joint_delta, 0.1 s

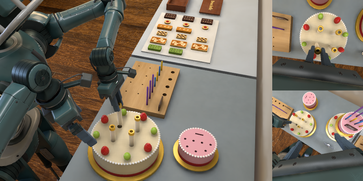R joints 125 73 -78 130 -64 96 -147, 327 -236 1250, 36 21 -91, 51 -86 0, 110. L joints 108 27 -102 123 -92 76 -99, 372 42 1055, 23 -7 -97, -27 -96 1, 21. Torso joints 455. Base. Camera 504 -745 1822, -6 75 -66, 100 9 0

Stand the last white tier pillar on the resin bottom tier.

L498500500497504500496494 B500500500
